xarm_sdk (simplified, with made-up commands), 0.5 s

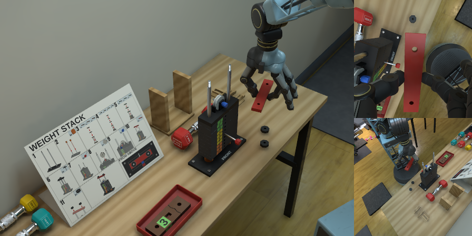R 614 59 295, -1 -1 -100, -79 -61 2, 25, tips 0 -26 175, 30 95 176, 0 23 177, -30 95 177. Camera -248 825 1186, 67 -35 -66, -49 -87 -4
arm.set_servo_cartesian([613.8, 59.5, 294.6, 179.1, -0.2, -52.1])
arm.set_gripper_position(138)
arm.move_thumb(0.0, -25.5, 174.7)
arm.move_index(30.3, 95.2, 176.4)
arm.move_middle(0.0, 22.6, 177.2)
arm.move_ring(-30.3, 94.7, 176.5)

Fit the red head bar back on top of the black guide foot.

arm.set_servo_cartesian([654.0, 126.9, 384.0, 179.0, 0.2, -61.6])
arm.set_gripper_position(56)
arm.move_thumb(0.0, 2.4, 162.7)
arm.move_middle(0.0, -18.7, 154.6)
arm.move_ring(-30.3, 94.4, 176.7)
